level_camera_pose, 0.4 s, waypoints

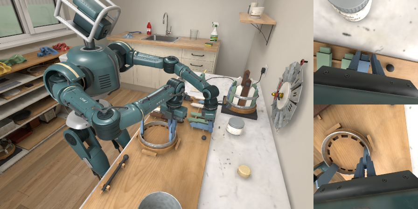R 79 520 639, 0 100 -1, 83 0 -56, 7. L 302 606 752, 16 98 -6, -37 0 -93, 31. Base. Camera 1501, 1 53 85, 100 -2 0
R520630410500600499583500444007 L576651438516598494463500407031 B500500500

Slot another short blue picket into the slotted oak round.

R520631410500600500584500446000 L576652438
